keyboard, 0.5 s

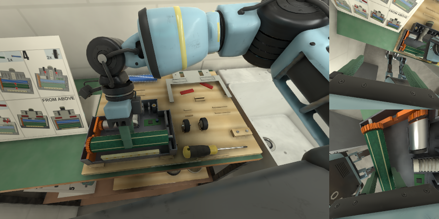R -98 328 159, 5 91 -42, -10 42 90, 40. L -320 100 94, 0 100 0, 98 0 21, 110. Base. Head -12 52. Camera 411, 0 79 62, 100 0 0

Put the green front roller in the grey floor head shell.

R> f11 x10
